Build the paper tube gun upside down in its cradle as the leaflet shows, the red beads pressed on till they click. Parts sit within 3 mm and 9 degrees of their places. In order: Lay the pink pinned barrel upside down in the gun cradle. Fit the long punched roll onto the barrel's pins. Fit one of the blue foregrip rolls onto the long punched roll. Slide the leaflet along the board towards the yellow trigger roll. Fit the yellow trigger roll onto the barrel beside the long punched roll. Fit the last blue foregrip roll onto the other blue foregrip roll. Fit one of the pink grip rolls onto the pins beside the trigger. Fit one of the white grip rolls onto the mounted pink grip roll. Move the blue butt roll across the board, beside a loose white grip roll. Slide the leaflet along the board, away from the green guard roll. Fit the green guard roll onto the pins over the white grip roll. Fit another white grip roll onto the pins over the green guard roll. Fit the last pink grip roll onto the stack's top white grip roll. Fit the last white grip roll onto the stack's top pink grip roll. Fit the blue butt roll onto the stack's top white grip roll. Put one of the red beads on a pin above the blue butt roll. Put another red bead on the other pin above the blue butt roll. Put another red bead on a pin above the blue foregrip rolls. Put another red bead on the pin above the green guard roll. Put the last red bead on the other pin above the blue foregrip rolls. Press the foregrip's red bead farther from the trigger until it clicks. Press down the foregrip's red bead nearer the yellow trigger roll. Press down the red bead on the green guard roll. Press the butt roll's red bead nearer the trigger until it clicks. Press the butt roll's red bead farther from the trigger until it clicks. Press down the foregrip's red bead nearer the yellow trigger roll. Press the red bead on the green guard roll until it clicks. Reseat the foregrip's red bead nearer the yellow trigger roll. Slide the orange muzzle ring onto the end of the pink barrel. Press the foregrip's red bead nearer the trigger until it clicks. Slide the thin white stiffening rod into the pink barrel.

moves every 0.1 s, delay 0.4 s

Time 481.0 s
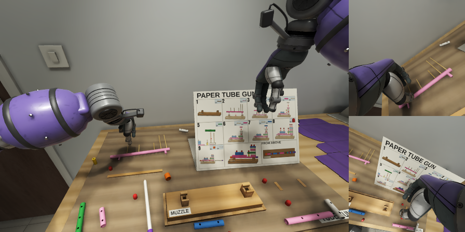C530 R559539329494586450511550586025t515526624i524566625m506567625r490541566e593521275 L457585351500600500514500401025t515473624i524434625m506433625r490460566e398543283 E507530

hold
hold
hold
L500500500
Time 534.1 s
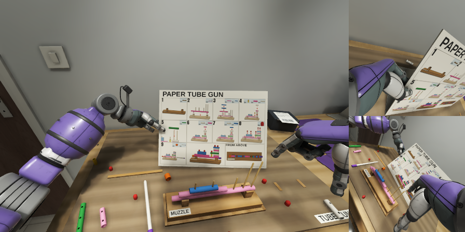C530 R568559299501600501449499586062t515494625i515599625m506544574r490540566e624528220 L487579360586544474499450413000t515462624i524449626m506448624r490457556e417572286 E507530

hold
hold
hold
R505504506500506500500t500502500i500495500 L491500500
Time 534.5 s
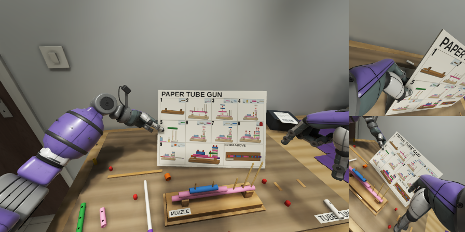C530 R576557306499600500468500595062t515494625i515599625m506544574r490540566e624527222 L486579360586544474499450413000t515462624i524449626m506448624r490457556e416572286 E507530

R512509513500513500500t500508500i500490500 L481500501
R517513519500518500500t500509500i500489500 L473500502
R520514522500522500500t500508499i500490500 L471500501
R522516525500525500500t500508499i500489500 L469500501
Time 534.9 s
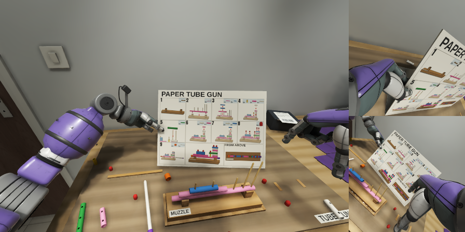C530 R576557306500600500470500595062t515494625i515599626m506544574r490540566e624527222 L486579360586544474499450413000t515462624i524449626m506448624r490457556e416572286 E507530

R524517526501526499500t500509500i500490500e496494517 L470500501t502489496i497509496
R525518527501527499500t500511500i500496500 L469500501
R525517528501528499500t500505500i500499500 L470500501
R524518528500528500500i500494499m500500499r500500499 L470500501m500501500
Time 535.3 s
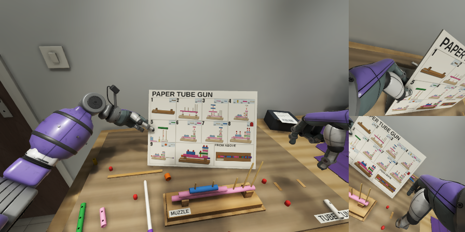C530 R584563315499600500497500600044t515505625i515585626m506544574r490540566e623527226 L475579360586544474499450413000t515462624i524449626m506448624r490457556e412571284 E507530

R524517528500527500500i500497500m500500501r500499500 L469500502
R524517526500526499500t500504500i500498500m500500501 L469500502
R522515524500524499500t500502500i500499500r500500501e488498528 L470499501
R519514521501521499500t501506499i501493499m500500498r500501499e488497525 L470500500
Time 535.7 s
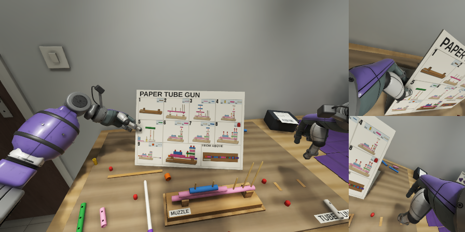C530 R594570326500600500535500594031t515515625i515578626m506544574r490540566e621525234 L463579361586544474499450413000t515462624i524449626m506448624r490457556e408570282 E507530

R516511518501518499500t500501500i500499500m500500499r500501500 L471500501
R513508514500514499500t500501500 L475499501
R510507511500511500500m500500501r500500501 L479499501
R505504507500506500500i500501500 L488500501
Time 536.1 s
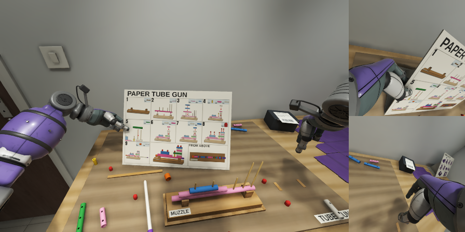C530 R604577336500600500566501575027t515517624i515574625m506543575r490540566e617524246 L450579361586544474499450413000t515462624i524449626m506447625r490457556e404567280 E507530

Ri500501500
hold
R500500499
hold
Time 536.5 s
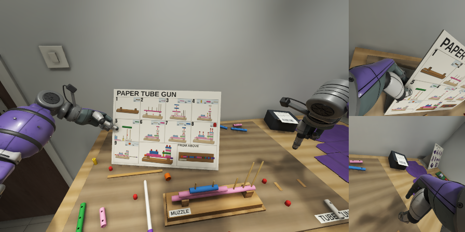C530 R609580342500600500579500561025t515519624i515574625m506543574r490541566e613524254 L440578362586544474499450414000t515462624i524449626m506447625r490457556e402565280 E507530

hold
Lt501495498i499505498
Lt500501500i500501500m500501500
Li500499500m500499500
Lt500501500i500498500m500498500
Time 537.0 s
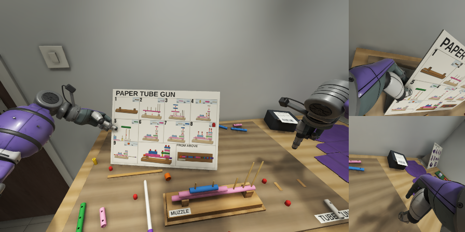C530 R609580342500600500580500561025t515519624i515575625m506543574r490541566e612524255 L440579362586544474499450413000t515462624i524449626m506447625r490457556e402564280 E507530

Lt500501500i500497500m500497500
Lt500502500i500497500m500497500
Lt500508500i500488500m500490500r500502504
Lt500511500i500486499m500488500r500501505
Lt500508500r500501505
Lt500503500i500495500r500501505
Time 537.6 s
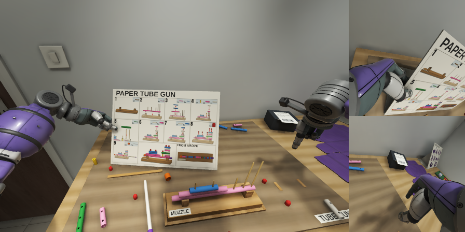C530 R609580342500600500579500561025t515519624i515575625m506543574r490541566e612524255 L440578362586544474499450413003t515464624i524447626m506445625r490457556e402564280 E507530

Lr500501505
hold
L493498502
L482496505
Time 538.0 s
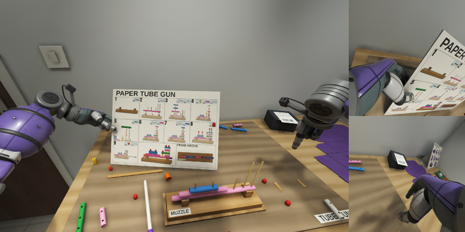C530 R609580342500600500579500561025t515519624i515575625m506543574r490541566e612524255 L440578362586544474499450413026t515474624i524433625m506434625r490458561e402564280 E507530

L469493509
L458492511501500502500
L454489505502499507500
L455486494504498515500
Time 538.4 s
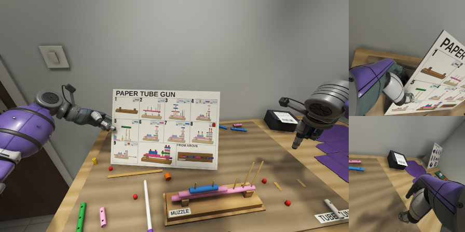C530 R609580342500600500579500561025t515519624i515575625m506543574r490541566e612524255 L439578362586544474499450413027t515474624i524432625m506432625r490459565e402564280 E507530

L460486483506496521500e469494473
L472488475507495525500e461500460
L485495472507495527500
L496503473506496527500
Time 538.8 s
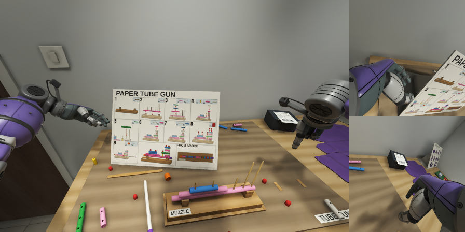C530 R609580342500600500579500561025t515519624i515575625m506543574r490541566e612524255 L424575365585547475501451413027t515474624i524432625m506432625r490459565e403554285 E507530

L504512476505496527500
L510521479505496526500
L515529483505496525500
L518534487504497524500
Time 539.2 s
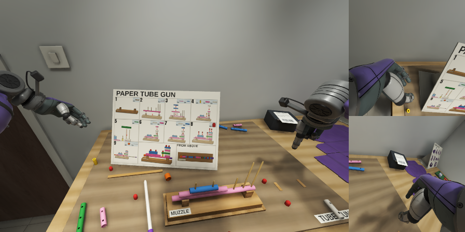C530 R609580342500600500579500561025t515519624i515575625m506543574r490541566e612524255 L411572357565574485522463410027t515474624i524432625m506432625r490459565e390553272 E507530

L519534489503497522500
L517531492503497518500
L513525494502498514500
L509522495501498512500
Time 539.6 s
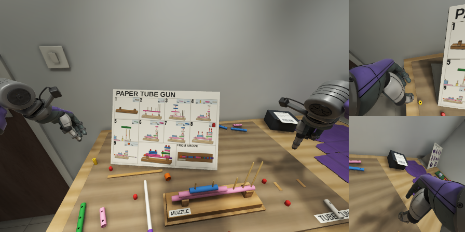C530 R609580342500600500579500561025t515519624i515575625m506543574r490541566e612524255 L412581349534594495539481410027t515474624i524432625m506432625r490459565e382552260 E507530

L506515497501499508500
L503507499
hold
hold
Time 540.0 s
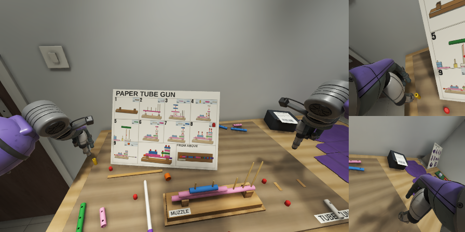C530 R609580342500600500579500561025t515519624i515575625m506543574r490541566e612524255 L418594345507600500545497411027t515474624i524432625m506432625r490459565e384557261 E507530

L500500500
Lt500504501i499495501m500503498
Lt500515502i497482502m499516486
Lt500528501i496471500m499521470
Lt501531498i495471497m500518460
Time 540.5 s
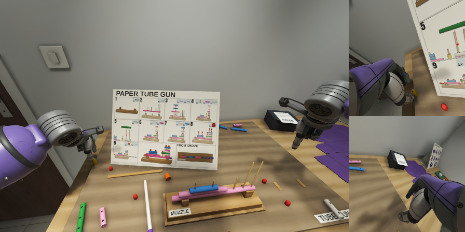C530 R609580342500600500579500561025t515519624i515575625m506543574r490541566e612524255 L419597344500600501546501411027t515474624i524432625m506432625r490459565e385559262 E507530

Lt501523497i494481496m501507467
Lm501502485
Lt500504499m501501494
Lm500500497
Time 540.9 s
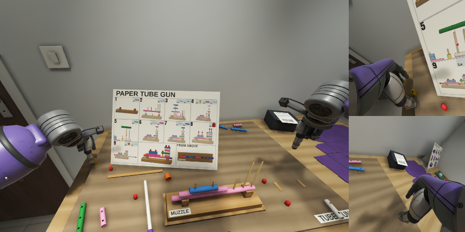C530 R609580342500600500579500561025t515519624i515575625m506543574r490541566e612524255 L419597344500600501546501411051t514496626i520407627m505453601r490459565e385559262 E507530

hold
hold
hold
hold
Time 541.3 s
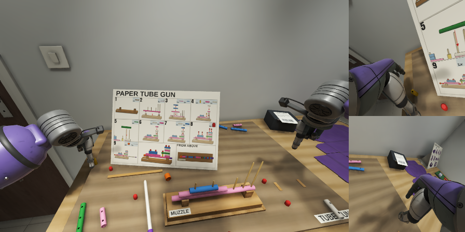C530 R609580342500600500579500561025t515519624i515575625m506543574r490541566e612524255 L419597344500600501546500411072t515512623i515394624m506457576r490459565e385559262 E507530

Rt500496501i501505501m500500505
Rt500488501i501513501m499505523
Rt500477500i504524500m498528543
Rt500475498i506522499m500551543
Rt500483498m501555524
Rt500491498i504507498
Rm501515499
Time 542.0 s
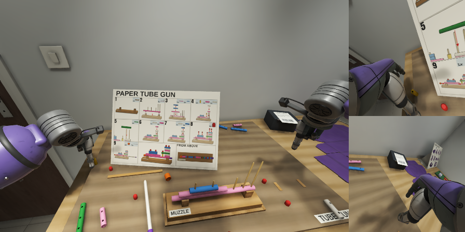C530 R609580342500600500579500561033t515514625i516581626m506543584r490541566e612524255 L419597344500600501546500411072t515512623i515394624m506456575r490459565e385559262 E507530

hold
Ri501503499
Rt500510501i501496500m500494500 L500502500t500490501i500511502
Rt500516501i501490500m500489500 L500504500t500485501i500517502
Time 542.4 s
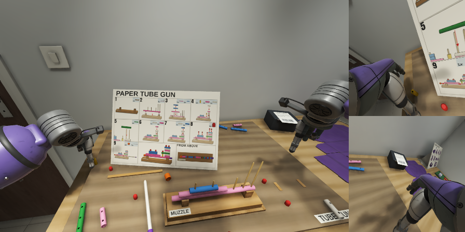C530 R609580342500600500579500561096t515489623i522603625m506602626r490541566e612524255 L419597344500600501546500411072t515512623i515394624m506456575r490459565e385559262 E507530

Rt500515501i500491500m500488500 L500506500499499500500t500486501i500516501
Rt500512500i500494498m500488500 L499506500t500488500i500512500
Rt500513500i500493499m500488500 L499506500t500487500i500511500
Rt500513500i500489500m500488500 L500506500500500501500t500487500i500512500
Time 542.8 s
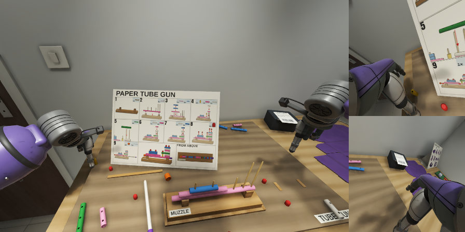C530 R609580342500600500579500561092t515494624i524599626m506602625r490541566e612524255 L419598344500600501546500411062t515506624i515401625m506456575r490459565e385559261 E507530

Rt500512500i500487500m500488500 L500506500t500489500i500512500
Rt500510500i500488500m500488500 L500506500t500491500i500511500
Rt500508500i500488500m500488500 L500505500t500491500i500505500
Rt500500499i500499500m500499500 L500505500t500501500i500503500
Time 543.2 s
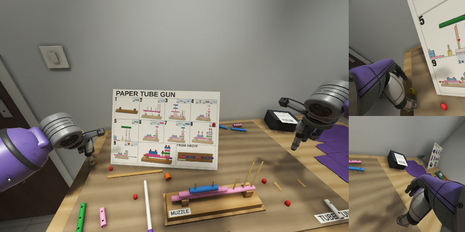C530 R609580342500600500579500561060t515512624i524588625m506586625r490541566e612524255 L419600344500600500547500412036t515489624i515419626m506456575r490459565e386560261 E507530

Rt500505499i500497500m500497499r500500498 L500505500t500496499i500508498m500500498r500500499
Rt500502500i500496500m500497500r500499500 L500506500t500497500i500502500m501500500r500500501
Rt500501500i500497500m500497500 L500506500t500495499i500503499m500500499r500501500
Ri500498500r500500501 L500506500t500499500i500497500m500500501r500500501
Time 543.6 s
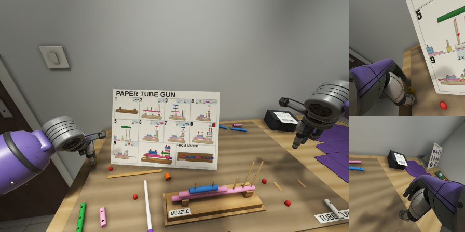C530 R609580342500600500579500561033t515524624i524572625m506571625r490541566e612524255 L419603344500600500547500412019t515477625i515430626m506457574r490459565e386561261 E507530

Rt500501500i500499500m500499500 L500504500
Rt500506499i500496499m500497499r500501498 Li499498501
Rt500499500i500499500m500499500r500500499
Rt500503500i500497500m500498500
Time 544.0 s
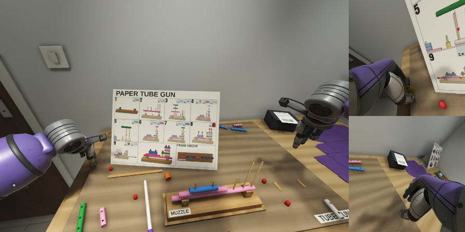C530 R609580342500600500579500561029t515525624i524570625m506569625r490540566e612524255 L419605344500600500547500412013t515474624i516435625m506457573r490460566e386562261 E507530

Rt500498501i500501501m500501501r500500501
Ri500501500m500501500r500500501 Lt500496500i501506500
Ri500501500
Lt500496500i501506499
Lt499496500i500506500
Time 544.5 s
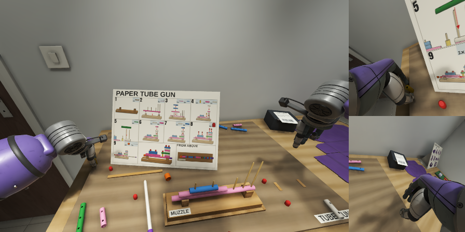C530 R609580342500600500579500561024t515528624i524567625m506567625r490540565e612524255 L419606344500600500547500412015t515474624i515432626m506457574r490459566e386562261 E507530

Li500505500
Lt500497500i500505500
Lt500496500i500506500
Lt500498500i500503500
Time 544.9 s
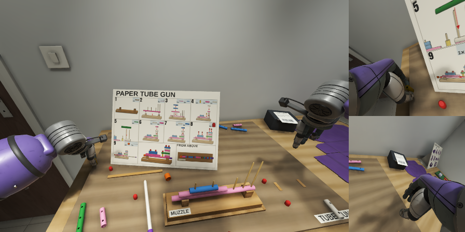C530 R609580342500600500579500561026t515526624i524568625m506568625r490540566e612524255 L419606344500600500547500412008t515470624i516438625m506457574r490459566e386562261 E507530

Lt501497499i501504498m500500499r500500499
Lt501492497i501508496m500500497r500500497
L502494499500501500500t501491497i502509496
L506482496500503500500t500492498i501507498m500500497r500500497
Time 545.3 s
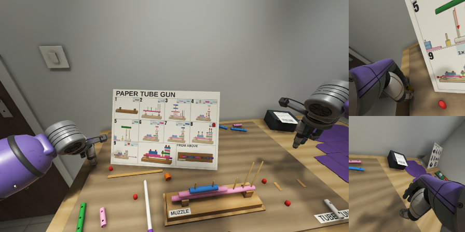C530 R609580342500600500579500561027t515526624i524568625m506568625r490540566e612524255 L419606344500600500547500412003t515467625i516443626m506457574r490459566e386562261 E507530

L511472493500506500500t501494498i501506498m500500497r500500497
L513476491500508500500t499501502i499498502m500500503r500500503
Lt500500502i500499502
L503497498t500499501i500500501
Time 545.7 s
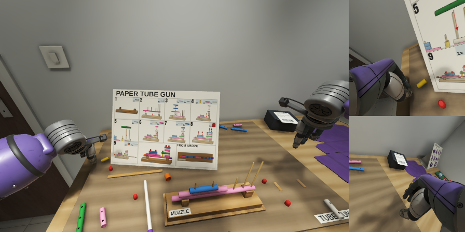C530 R609580342500600500579500561027t515526624i524568625m506568625r490540566e612524255 L420604344500600500546500411000t516462622i517450623m506457571r490459563e386562261 E507530

Lt500495500r500500501
Lt500498500
Lt501495498i501506498r500500499
L500501501502500496500t500498499i500503499
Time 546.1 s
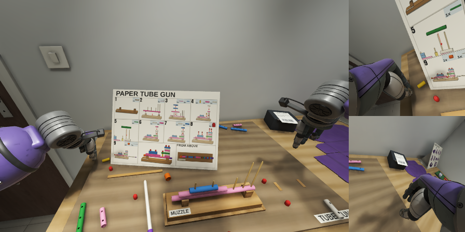C530 R609580342500600500579500561027t515526624i524568625m506568625r490540566e612524255 L423596341500600500539500408000t515462624i517448626m506457573r490460565e385559261 E507530

L499502502504499490500t500505499i499494500r500501500
L498503502507499484500t500511500i498486500r500500501
L498504503508498480500t500512500i498485500r500500501
L498505503510498478500i499490500
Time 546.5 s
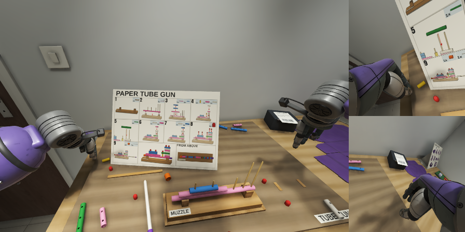C530 R609580342500600500579500561027t515526624i524568625m506568625r490540566e612524255 L424596342500600500539500408000t515461624i517449625m506457574r490459565e385559261 E507530

L498506504511498476500
L498506504511498476500t500501500
L499505504511498477500
L500506504510499479500
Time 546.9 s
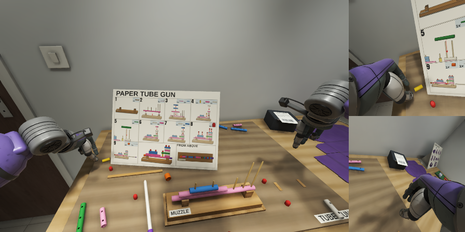C530 R609580342500600500579500561027t515526624i524568625m506568625r490540566e612524255 L424598343523597510541500409011t515471624i515436625m506457574r490460566e381556254 E507530

L501507504509499482500
L503508504507499487500
L506509504505499491500
L505507504502500495500
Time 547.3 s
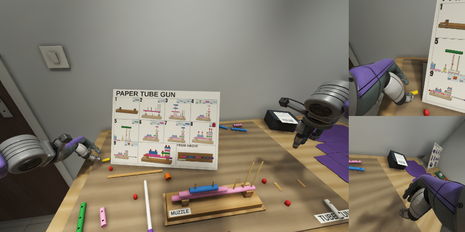C530 R609580342500600500579500561027t515526624i524568625m506568625r490540566e612524255 L425599345552582525543500410014t515473624i515433625m506457574r490460566e376548246 E507530

L502504502501500498500
hold
hold
hold
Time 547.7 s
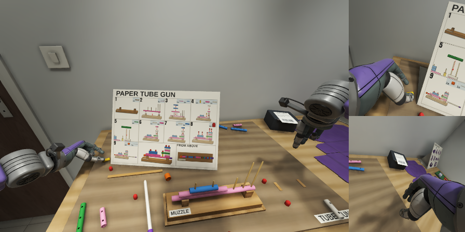C530 R609580342500600500579500561027t515526624i524568625m506568625r490540566e612524255 L427602347565569532544500410014t515473624i515433625m506457574r490460566e376549244 E507530

L501501500
L501504500
L501506499
L500506499
L500505500
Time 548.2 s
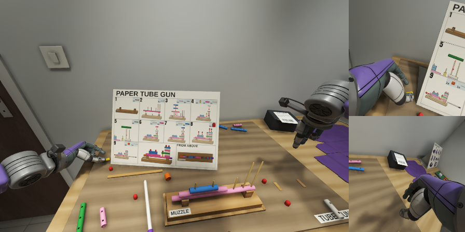C530 R609580342500600500579500561027t515526624i524568625m506568625r490540566e612524255 L427603347565568533544500410014t515473624i515433625m506457574r490460566e376551244 E507530

L500505500
L500505500
L500505500
L500505500
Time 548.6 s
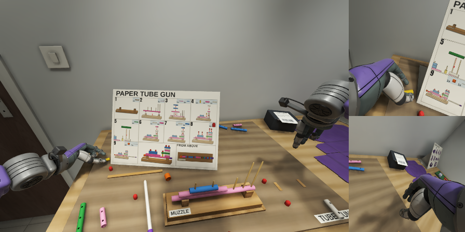C530 R609580342500600500579500561027t515526624i524568625m506568625r490540566e612524255 L427605347565568533544500410014t515473624i515433625m506457574r490460566e376552244 E507530

L500505500
L500504500
hold
hold
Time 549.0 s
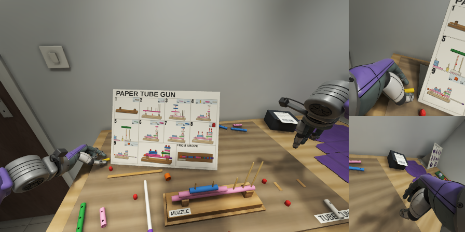C530 R609580342500600500579500561027t515526624i524568625m506568625r490540566e612524255 L427607347565568533544500410014t515473624i515433625m506457574r490460566e377554244 E507530

L500502501496500498500t500497500i500503500
L500502501494500497500t499496500i500505500
L500502501495500498500t500496500
Lt500496500i500505500
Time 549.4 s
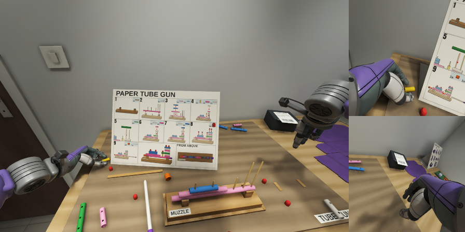C530 R609580342500600500579500561027t515526624i524568625m506568625r490540566e612524255 L427608347566568533544500410014t515473624i515433625m506457574r490460566e377555244 E507530

Lt500497500i500505500
Lt500497500i501506500
Lt500497501i501506500
Lt500497500i501506499
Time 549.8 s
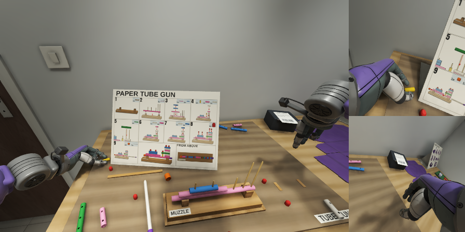C530 R609580342500600500579500561027t515526624i524568625m506568625r490540566e612524255 L427608348567568529544495411008t515470624i515437626m506457574r490460566e377553245 E507530

Lt500499499i500503499
Lt500494497i500507497m500500499r500500498
L500500499t501490496i501510496m500500497r500500497
L500497499t501490497r500500497
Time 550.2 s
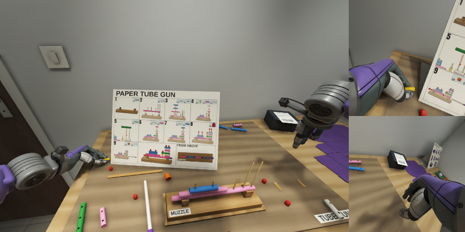C530 R609580342500600500579500561027t515526624i524568625m506568625r490540566e612524255 L427608348567568529544494411003t515467625i516442626m506457574r490460566e377553245 E507530

L500493500m500500497r500500497
L500489500m500500497r500500497
L499483499500501501500t499497500i500501500m500500497r500500497
L497476497499503502500t499499500i500501500m500500497r500500497
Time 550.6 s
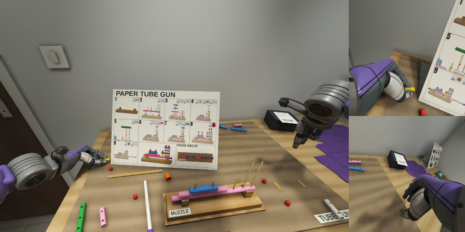C530 R609580342500600500579500561027t515526624i524568625m506568625r490540566e612524255 L427608347567568529544494411001t515466624i516444625m506456573r490460564e377553245 E507530

L496474496497507507500t499504502i499496502m500500506r500500506
L498479496497509509500t500499502i500500502
L499489497498506506500t500498501i500501501
L500498499t500495500i501504499
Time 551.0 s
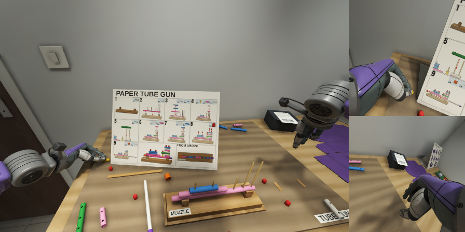C530 R609580342500600500579500561027t515526624i524568625m506568625r490540566e612524255 L427604347567568528544494410000t516461623i517449624m506456569r490460560e376550245 E507530

Lt500496499i501506498m500500499
Lt500495499i500503499m500500498r500500498
L500500500t500496499i500499500
Lm499500500r500500499
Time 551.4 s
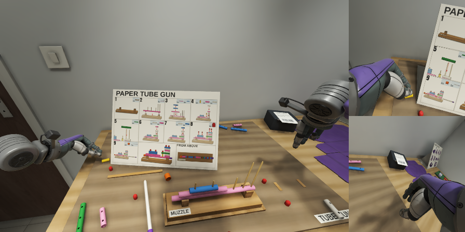C530 R609580342500600500579500561027t515526624i524568625m506568625r490540566e612524255 L425596345563575520536495407000t515461625i516447626m506457574r490460566e375543245 E507530

Lm500500501r500500501
Lm500500501
hold
hold
Li500499500
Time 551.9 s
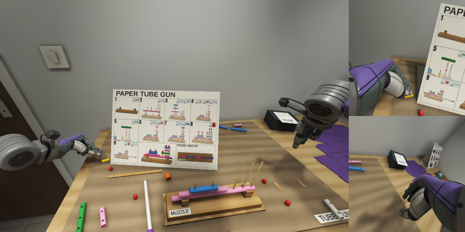C530 R609580342500600500579500561027t515526624i524568625m506568625r490540566e612524255 L426596345563575520536494407000t515462625i517450625m506456574r490460565e375544245 E507530

hold
Lt500497499
hold
Li500498500
Lt500496499i500499500
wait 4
Li500498500
Lt500497499
hold
hold
Lt500496499
Li500499500
hold
hold
Lt500497499
hold
hold
Lt500496499
hold
hold
hold
Lt500497499
hold
hold
Lt500496499
hold
hold
hold
Lt500497499i500498500
hold
hold
hold
Lt500496499i500499500
hold
hold
hold
Lt500497499
Li500498500
hold
Lt500496499
Lm500500499r500500499
hold
hold
Lt500497499
hold
hold
hold
Lt500496499
hold
hold
Lt500497499
hold
hold
Lt500496499
Li500499500
hold
Lt500497499
Li500498500
hold
Lt500496499
Li500499500
hold
L500502501t500500499i499496501
L501504501501500498500t500507500i498488502m500500501r500500501
L501506501t500513500i498482501
L501506501501500498500t500512500i498482500m500500501
L501506502501500498500i499490498
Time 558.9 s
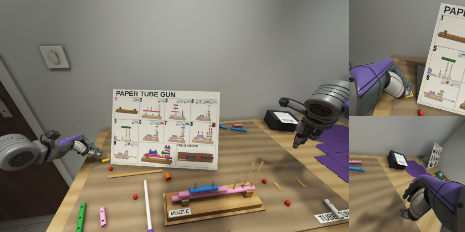C530 R609580342500600500579500561027t515526624i524568625m506568625r490540566e612524255 L426596345563575520536494407000t515462625i518450625m506456573r490460565e375544245 E507530

L501506502501500497500t500502500i499496499
L501506502501500497500
L501506502501500498500
L502506502501500498500t500499500
